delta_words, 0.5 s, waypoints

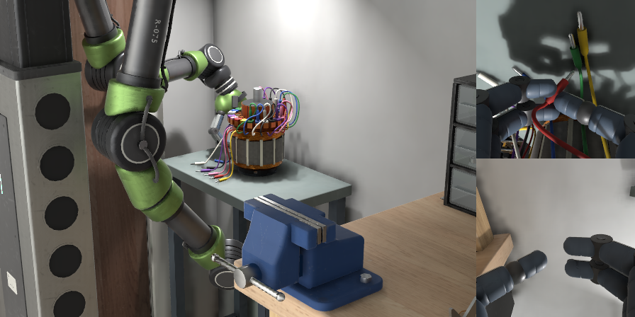R 192 673 1459, 77 0 64, -64 -1 77, 14, tips 0 -16 130, 12 15 131, -12 15 131. L -25 637 1998, -3 94 -34, 97 11 22, 0, tips 0 7 129, 12 -8 131, -12 -3 130. Base. Camera 672, 0 32 95, 100 1 0

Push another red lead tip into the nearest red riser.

R right 0t500500500i500500500m500500500 L right 19 up 3 away 32 tipaway 9 ccw 14 tipleft 7t500496498i500504499m500501499 B500500500
